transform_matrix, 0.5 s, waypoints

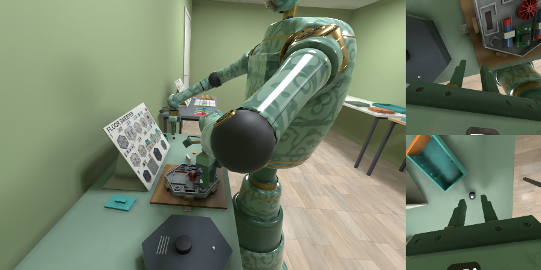R 483 -432 49, 0 0 -100, -1 -100 0, 32. L 252 179 122, 0 0 -100, -50 -87 0, 32. Base. Camera 279 707 512, 1 -92 -38, -100 -3 6
right matrix: 1.000 -0.008 -0.002 0.483 -0.008 -1.000 0.003 -0.432 -0.002 -0.003 -1.000 0.049; gripper: 0.032
left matrix: 0.867 -0.498 -0.003 0.252 -0.498 -0.867 -0.001 0.179 -0.003 0.002 -1.000 0.122; gripper: 0.032
base: 0.000 0.000 0.000

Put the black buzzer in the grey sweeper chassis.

right matrix: 1.000 0.001 0.009 0.482 0.001 -1.000 -0.003 -0.429 0.009 0.003 -1.000 0.020; gripper: 0.038
